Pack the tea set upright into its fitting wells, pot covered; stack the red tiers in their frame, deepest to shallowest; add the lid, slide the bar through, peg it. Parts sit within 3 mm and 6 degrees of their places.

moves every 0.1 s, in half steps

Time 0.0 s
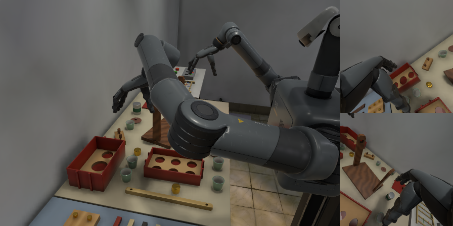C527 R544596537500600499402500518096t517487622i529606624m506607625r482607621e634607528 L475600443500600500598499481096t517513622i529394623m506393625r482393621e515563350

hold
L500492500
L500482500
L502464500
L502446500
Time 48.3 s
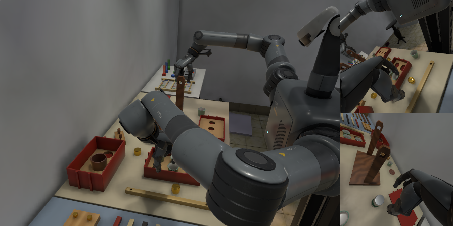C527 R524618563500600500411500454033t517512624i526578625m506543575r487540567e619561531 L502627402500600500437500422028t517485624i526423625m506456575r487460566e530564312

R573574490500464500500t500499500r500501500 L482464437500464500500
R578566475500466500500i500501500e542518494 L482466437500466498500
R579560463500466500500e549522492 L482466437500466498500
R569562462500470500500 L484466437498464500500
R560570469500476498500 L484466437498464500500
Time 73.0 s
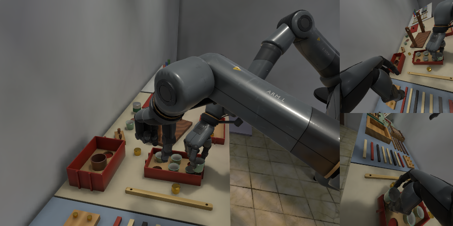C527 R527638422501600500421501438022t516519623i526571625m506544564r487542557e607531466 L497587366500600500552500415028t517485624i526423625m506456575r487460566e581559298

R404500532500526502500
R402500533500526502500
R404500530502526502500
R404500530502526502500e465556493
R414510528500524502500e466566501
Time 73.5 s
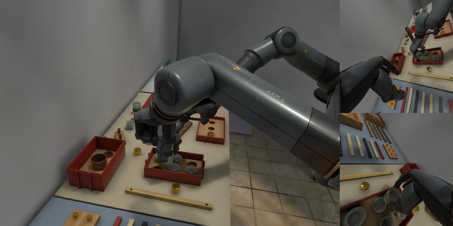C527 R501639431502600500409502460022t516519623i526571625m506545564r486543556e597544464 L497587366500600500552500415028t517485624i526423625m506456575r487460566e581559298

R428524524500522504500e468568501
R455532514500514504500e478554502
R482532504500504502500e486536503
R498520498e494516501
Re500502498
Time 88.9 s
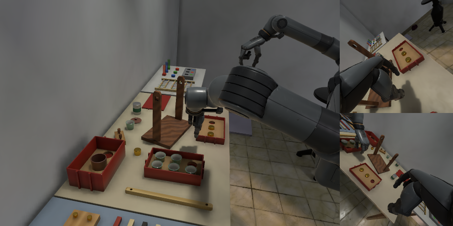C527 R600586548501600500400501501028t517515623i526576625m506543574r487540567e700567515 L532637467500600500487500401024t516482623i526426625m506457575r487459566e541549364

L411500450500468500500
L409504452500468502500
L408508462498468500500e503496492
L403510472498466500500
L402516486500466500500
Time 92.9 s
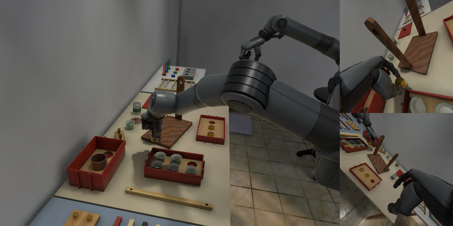C527 R600586548501600500400501501028t517515623i526576625m506543574r487540567e700567515 L490637459499600501543501410012t516474623i525435624m506455564r487458557e543546367

L603484511500526498500
L602490521500526500500
L599492532500526500500
L594494544500526498500
L589498554500526498500e505500532
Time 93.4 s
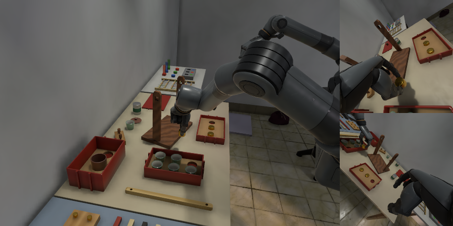C527 R600586548501600500400501501028t517515623i526576625m506543574r487540567e700567515 L520633466499600501517501402012t516474623i525435624m506455563r486457557e547539368

L585502559500524498500
L584500561500524500500
L580500563500524500500
L576502566500524498500e498522548
L572508570500524498500
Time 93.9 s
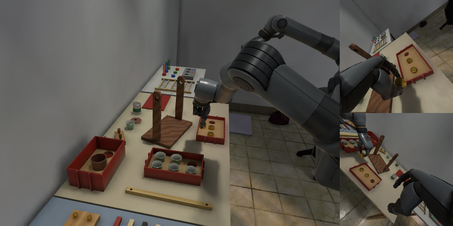C527 R600586548501600500400501501028t517515623i526576625m506543574r487540567e700567515 L543633483500600500494500400012t516474623i525435624m506455563r486457557e548542380

L565512579500524500500
L554518586500526500500
L542522589502526500500
L530526592502524500500e511582575
L522528594502524500500e527584582
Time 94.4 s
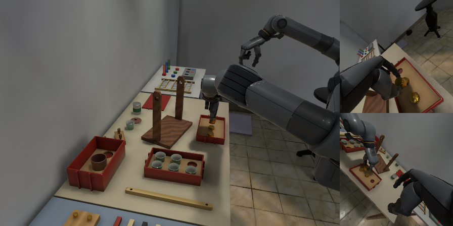C527 R600586548501600500400501501028t517515623i526576625m506543574r487540567e700567515 L557639506500600500470500405012t516474623i525435624m506455563r486457557e548561400

L520528591502522500500
L515528583502520500500
L512530567502516502500
L507534538500510502500e550558544
L501528514
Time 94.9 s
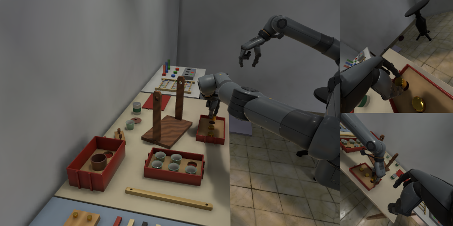C527 R600587549501600500400501501028t517515623i526576625m506543574r487540567e700567515 L562647526501600500454500411012t516474623i525435624m506455563r486457557e562583419

L498514504
hold
hold
hold
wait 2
L500504500
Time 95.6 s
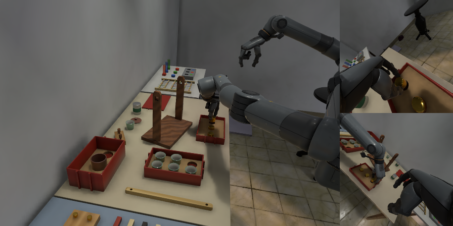C527 R600587549501600500400501501028t517515623i526576625m506543574r487540567e700567515 L561649526500600500454500411012t516474623i525435624m506455563r486457557e563584420

L500510500
L500514500
L498516500
L500516500
L502514500
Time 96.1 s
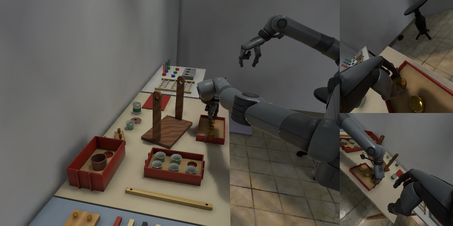C527 R600587549501600500400501501028t517515623i526576625m506543574r487540567e700567515 L561653527501600500454500411012t516474623i525435624m506455563r486457557e564587421

L500508498
hold
hold
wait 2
Lt502495499i500505499
L500498500t500501500i500501500
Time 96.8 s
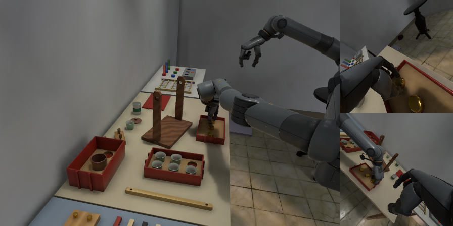C527 R600587549501600500400501501028t517515623i526576625m506543574r487540567e700567515 L561654526500600500454500411012t516474623i525435624m506455563r486457557e564587421

L500496500i500499500
Lt500501500i500498500
Lt500501500i500498500
L500500500t500502500i500498500
Lt500502500i500498500
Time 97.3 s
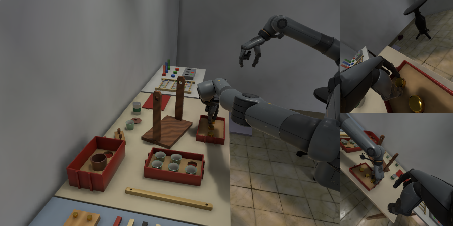C527 R600586549501600500400501501028t517515623i526576625m506543574r487540567e700567515 L561654526500600500454500411016t516476623i525432625m506455563r486457557e564587421

Li500498500m500501503r500501503
L500490498i500498500m500501507r500502506
L500478498m500502507r500502507
L500456498t501501500i500499500m500501507r500501506
L500436498m500500505r500500504
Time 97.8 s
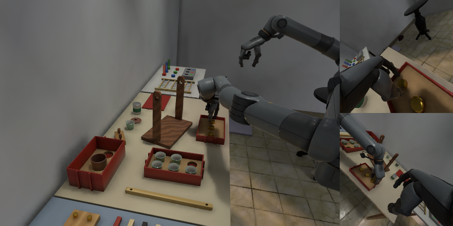C527 R600587549501600500400501501028t517515623i526576625m506543574r487540567e700567515 L561649526500600500454500411018t516478623i526429625m506457571r487460564e562584420

L500428500
L500430500e497460494
L500444500m500500501r500500501e500468498
L500462500e502478498
L500482500
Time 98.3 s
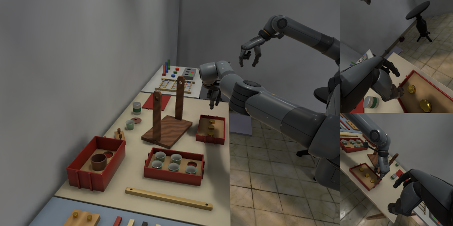C527 R600586548501600500400501501028t517515623i526576625m506543574r487540567e700567515 L561633526500600500454500411019t517478623i526429625m506456575r487460566e561576418

hold
hold
hold
B500500492
B500500477
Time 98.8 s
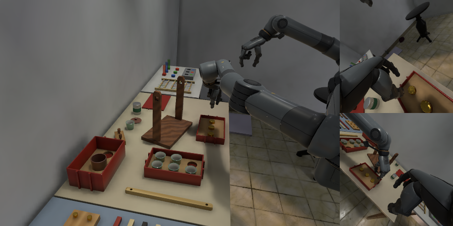C527 R602586549501600500400501503028t517515623i526576625m506543574r487540567e701567514 L562632527501600500453500412019t517478623i526429625m506456575r487460567e561575419

L504498500 B500500459
R506500501 B500500444
R508500501 L506498503 B500500436
B500500433
B500500437
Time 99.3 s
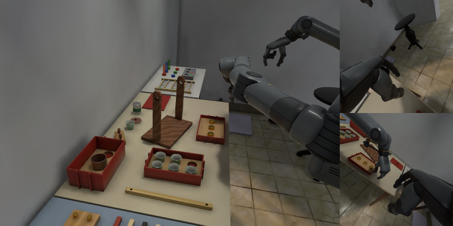C527 R638587557501600500403501525028t517515623i526576625m506543574r487540567e724567502 L594632545500600500435500424019t517478623i526429625m506456575r487460567e568575437

L498500498 B500500444
B500500456
B500500472
R496500500 L496500498 B501500489
R492498501 L492500499 B506500500
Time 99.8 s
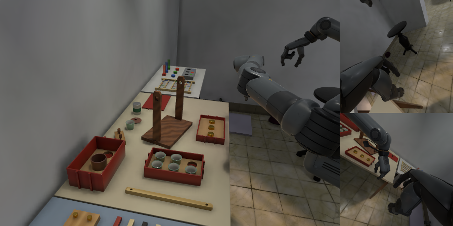C527 R656586558500600500407500536028t517515623i526576625m506543574r487540567e738567491 L612632551500600500426500433019t517478623i526429625m506456575r487460567e574575449

B516500502
R496502502 B528500501
B538500500
L498504504 B547500500
B554500499
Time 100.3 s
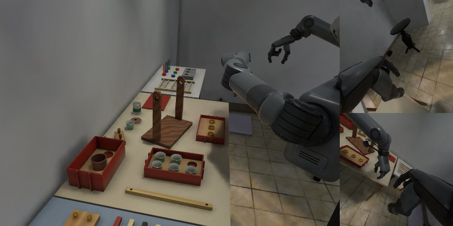C527 R645586570500600500407500536028t517515623i526576625m506543574r487540567e727567504 L600632563500600500426500432019t517478623i526429625m506456575r487460567e563575462

B560500499
B564500500
B565500500
B563500500
B560500499
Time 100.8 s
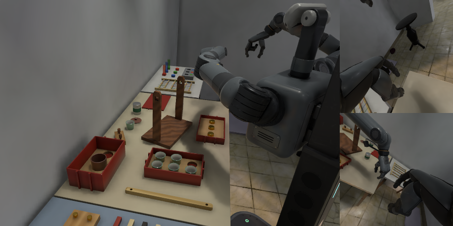C527 R622587597501600500407501536028t517515623i526576625m506543574r487540567e705567530 L578632590500600500426500432019t517478623i526429625m506456575r487460567e541575488

B555500499
B548500500
B539500500
B528500500
B517500500
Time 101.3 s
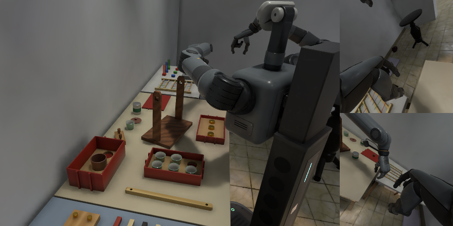C527 R606587617501600499407501536028t517515623i526576625m506543574r487540567e689567549 L561632609501600500426500433019t517478623i526429625m506456575r487460567e525575507

B507500501
B501500510
B499500525
R496500498 B499500543
R490500501 L492502499 B500500556
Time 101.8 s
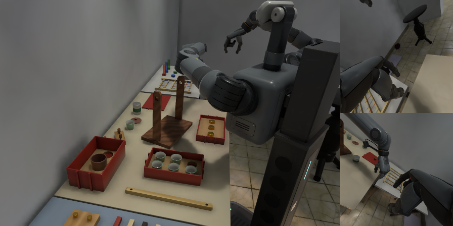C527 R592587616500600500404500528028t517515623i526576625m506543574r487540567e682567555 L548632605500600500432500426019t517478623i526429625m506456575r487460567e521575503

R492500499 L492500499 B500500564
B500500567
B500500567
R502498500 B500500563
B500500554
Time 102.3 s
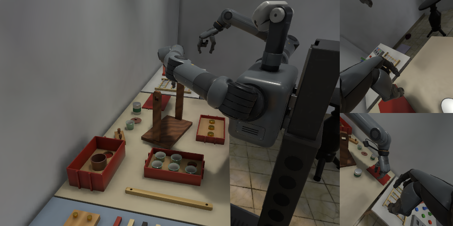C527 R552586608501600500400501503028t517515623i526576625m506543574r487540567e655567572 L513632587500600500453500412019t517478623i526429625m506456575r487460567e512575481

B500500541
R504500500 L502500500 B500500526
B500500510
R506500501 L506500503
hold
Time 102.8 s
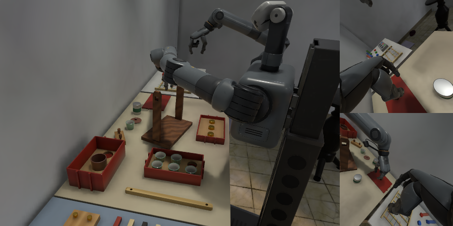C527 R543587605501600500400501496028t517515623i526576625m506543574r487540567e644567576 L505632581500600500459500409019t517478623i526429625m506456575r487460567e510575473

hold
L498498498
hold
hold
hold
L491504489500498500500
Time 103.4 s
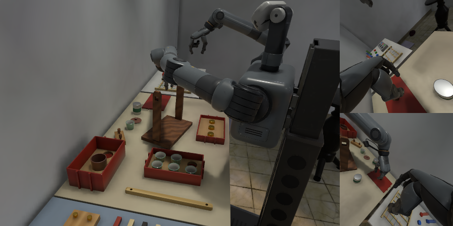C527 R543587605501600500400501497028t517515623i526576625m506543574r487540567e645567576 L505632581500600500459500409019t517478623i526429625m506456575r487460567e510575473

L478508474500496500500t500496499i500504499m500500499r500500499
L462512455500494500500t500499500i500502500m500499500r500501500
L451518442500492500500t500499500m500499500r500501500
L442522431500492500500t500496500i500504500m500500499r500500499e450492432
L439522427500492500500t500501500i500499500m500501500r500499500e456490428
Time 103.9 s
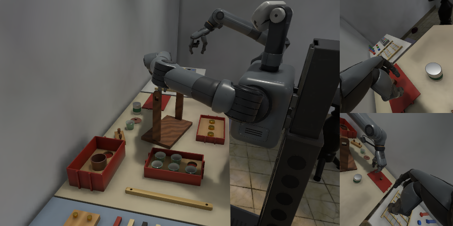C527 R543587605501600500400501497028t517515623i526576625m506543574r487540567e645567576 L494636568500600500464500407016t517476623i525432625m506456574r487460566e499574460

L439522425500490498500t500497500i500503499e460496431
L439522425500490498500t500500501i500499500m500500501r500500501e466500433
L439524425500490500500t500498500i500503500e470502436
L439524427498492500500t500495499i499506499m500500498r500500498e478502438
L439522427498492500500t500501500i500499501m500500501r500501500e483502439
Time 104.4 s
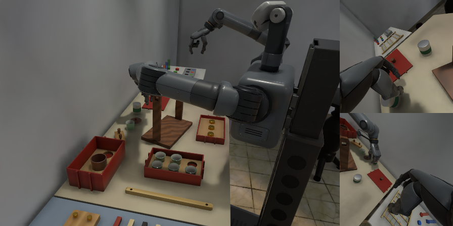C527 R543586605501600500400501497028t517515623i526576625m506543574r487540567e645567576 L477642548500600501473501404011t517473623i525435624m506456574r487460566e490573441

L439522427500490500500i500497501m500500501r500500501e485504439
L444524431500490500500t500503501m500500501r500500501
L451526440500492498500
L466528461
L484528483498498500500
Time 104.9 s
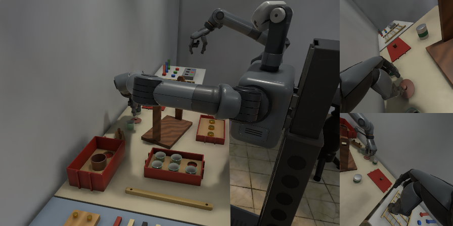C527 R543586605501600500400501497028t517515623i526576625m506543574r487540567e645567576 L463649531501600501480501402014t517475624i525433625m506456575r487460567e486577427

L498518496
hold
hold
hold
hold
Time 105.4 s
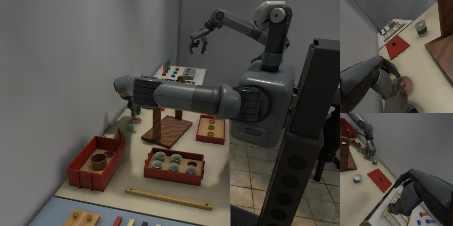C527 R543586605501600500400501497028t517515623i526576625m506543574r487540567e645567576 L463652530500600500481500402014t517475624i525433625m506456575r487460567e486578427

hold
L500508500
L498518498t500496500i500504500
L498524498t500493500i500506500
L500520500i500506500
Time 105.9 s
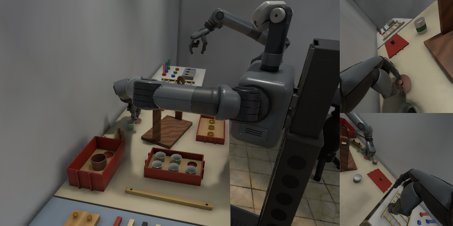C527 R543587605501600500400501497028t517515623i526576625m506543574r487540567e645567576 L462656530500600500481500402007t517471624i525437625m506456575r487460567e486580428

L500512500t500494500i500506500
Lt500495500i500506500
Lt500500499i500506500
Lt500498499i500503499
Lt500494498i499506497m500500499r500500499
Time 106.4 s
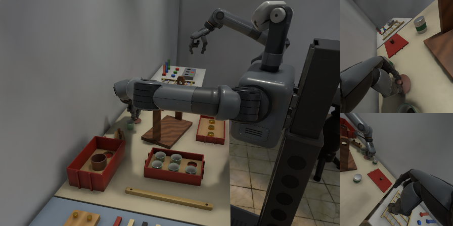C527 R543587605501600500400501497028t517515623i526576625m506543574r487540567e645567576 L462656530500600500481500402003t517469624i525441626m506456575r487460567e486580428

Lt501488497i499509496m500500497r500500497
Lt501487497i499511496
Lt502488497m500500497r500500497
L500498500m500500497r500500497e502488502
L500484500m500500497r500500497e502484498
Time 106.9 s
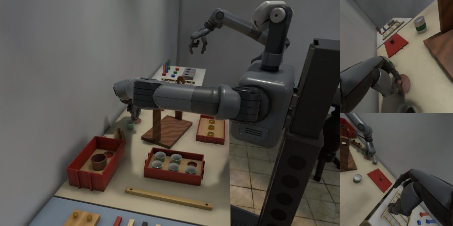C527 R543586605501600500400501497028t517515623i526576625m506543574r487540567e645567576 L462656530500600500481500402001t516466623i524442625m506456570r487460562e486580428

L500464496t503489497m500500497r500500497e499480492
L496440480500498500500e500468472
L490426459m500500497r500499497e502456452
L484440431500496500500
L478462410500494500500m500500497r500499498
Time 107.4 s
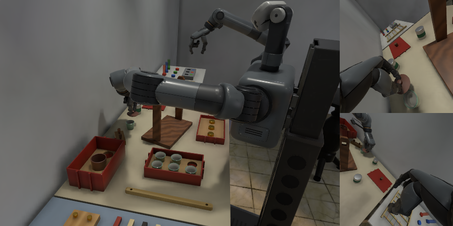C527 R543587605501600500400501497028t517515623i526576625m506543574r487540567e645567576 L460642521500600500483500401001t516466623i524442625m506456567r487459558e487571418

L475478400500492500500
L473486396500492498500m500499498r500499499e517486414
L475490396500492498500e521486420
L475490396500492498500e525490423
L475490396500494500500e530492427
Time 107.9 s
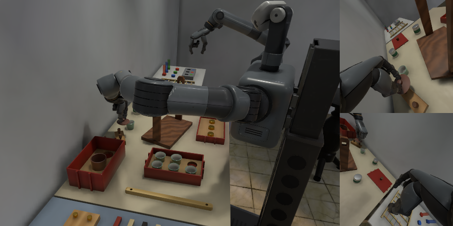C527 R543587605501600500400501497028t517515623i526576625m506543574r487540567e645567576 L452637490500600501491501400001t516466623i524442625m506455564r487458557e492567394

L475490396498494500500
L475490396498492498500
L475490396500492498500
L473488396500492500500
L475490396500492500500
